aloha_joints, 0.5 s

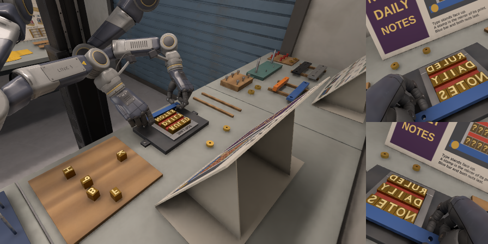R joints 31 60 -123 126 6 -82 118, 314 2 881, 0 32 -95, 100 -1 -1, 7, tips 18 31 107, 19 61 109, 6 45 63, -10 42 56, -22 42 51. L joints 73 -44 -38 134 13 -82 -42, 316 148 880, 0 -31 -95, -100 -1 0, 7, tips 17 -31 107, 19 -61 108, 6 -45 63, -10 -42 56, -22 -42 51. Torso joints 605. Base. Camera 771 -351 1305, -51 62 -59, 75 66 5
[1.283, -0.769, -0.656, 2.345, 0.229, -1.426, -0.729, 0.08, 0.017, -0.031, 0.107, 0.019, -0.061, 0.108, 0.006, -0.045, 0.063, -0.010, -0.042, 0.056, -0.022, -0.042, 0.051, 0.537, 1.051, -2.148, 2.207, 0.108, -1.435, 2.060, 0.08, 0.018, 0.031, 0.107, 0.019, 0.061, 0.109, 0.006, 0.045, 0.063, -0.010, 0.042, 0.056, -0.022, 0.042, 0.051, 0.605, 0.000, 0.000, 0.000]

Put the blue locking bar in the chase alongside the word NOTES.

[1.278, -0.771, -0.649, 2.336, 0.234, -1.415, -0.735, 0.00, 0.018, -0.037, 0.103, 0.020, -0.051, 0.103, 0.006, -0.044, 0.063, -0.010, -0.042, 0.056, -0.022, -0.042, 0.051, 0.536, 1.045, -2.155, 2.196, 0.099, -1.428, 2.062, 0.00, 0.019, 0.039, 0.102, 0.020, 0.050, 0.103, 0.006, 0.045, 0.063, -0.011, 0.042, 0.056, -0.022, 0.042, 0.051, 0.605, 0.000, 0.000, 0.000]
